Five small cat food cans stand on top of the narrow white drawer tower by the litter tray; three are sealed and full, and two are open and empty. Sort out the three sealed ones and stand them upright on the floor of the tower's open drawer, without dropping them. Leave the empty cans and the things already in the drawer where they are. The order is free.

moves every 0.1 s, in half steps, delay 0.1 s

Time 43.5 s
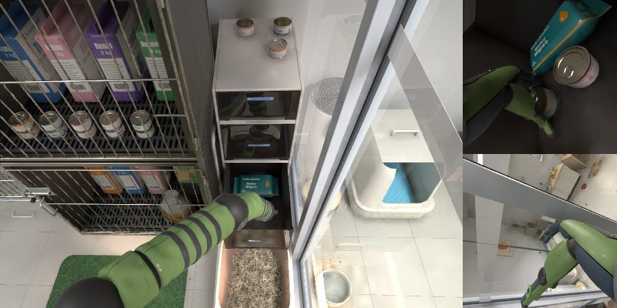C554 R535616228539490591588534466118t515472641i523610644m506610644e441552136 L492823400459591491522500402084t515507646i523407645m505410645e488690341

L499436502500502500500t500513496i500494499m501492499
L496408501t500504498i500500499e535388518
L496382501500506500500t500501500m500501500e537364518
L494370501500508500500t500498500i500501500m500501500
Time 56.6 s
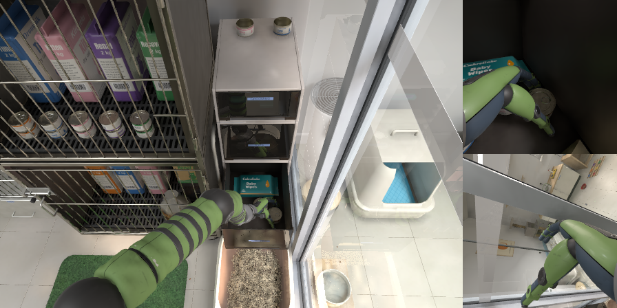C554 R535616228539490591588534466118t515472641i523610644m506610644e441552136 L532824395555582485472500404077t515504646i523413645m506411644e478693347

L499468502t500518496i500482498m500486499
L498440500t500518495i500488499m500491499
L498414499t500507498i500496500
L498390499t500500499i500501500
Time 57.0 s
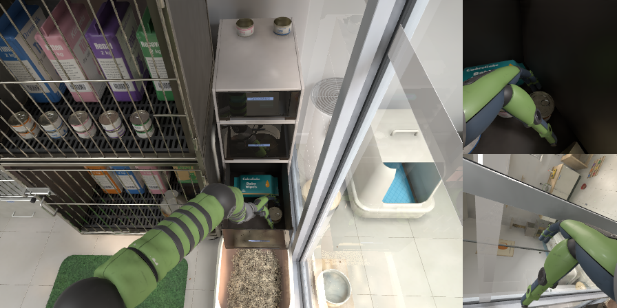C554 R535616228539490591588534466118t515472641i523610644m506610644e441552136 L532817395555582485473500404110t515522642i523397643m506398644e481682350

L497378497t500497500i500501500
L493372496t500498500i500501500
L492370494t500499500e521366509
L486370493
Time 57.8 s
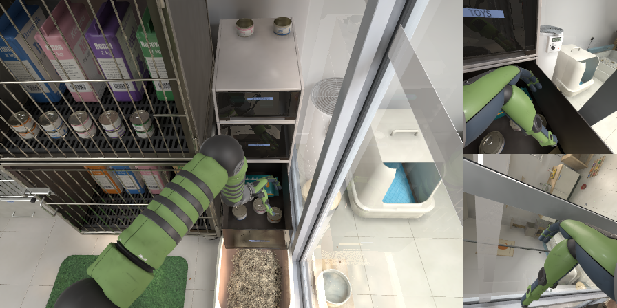C554 R535616228539490591588534466118t515472641i523610644m506610644e441552136 L529772393555582485473501404106t515519643i523399644m506398643e484635354

L478384501e478386487
L482402502e480406484
L486424501e482428486
L490454502e487456491
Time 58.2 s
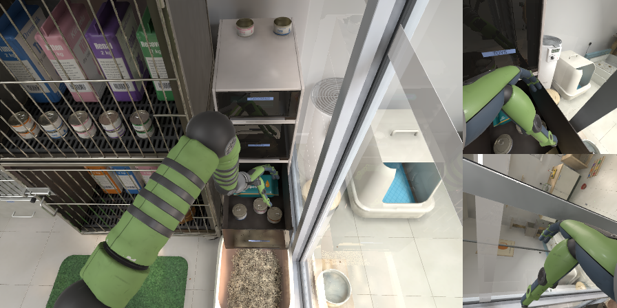C554 R535616228539490591588534466118t515472641i523610644m506610644e441552136 L525752393555582485473500404106t515519643i523399644m506398643e480617352

hold
hold
hold
hold
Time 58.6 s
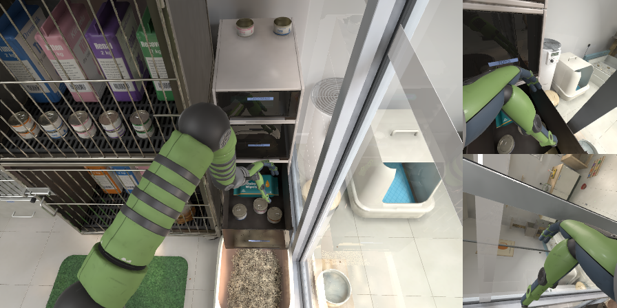C554 R535616228539490591588534466118t515472641i523610644m506610644e441552136 L524748393555582484472500404106t515519643i523399644m506398643e479614352

hold
hold
hold
hold
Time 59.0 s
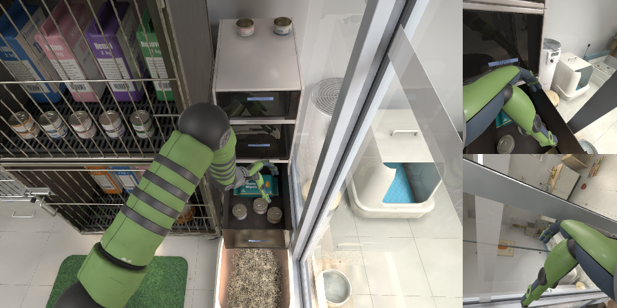C554 R535616228539490591588534466118t515472641i523610644m506610644e441552136 L524748393555582484472500404106t515519643i523399644m506398643e479614352

hold
hold
hold
hold
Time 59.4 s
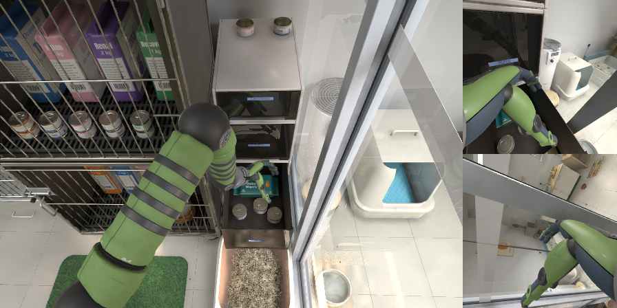C554 R535616228539490591588534466118t515472641i523610644m506610644e441552136 L524748393555582484472500404106t515519643i523399644m506398643e479614352

done
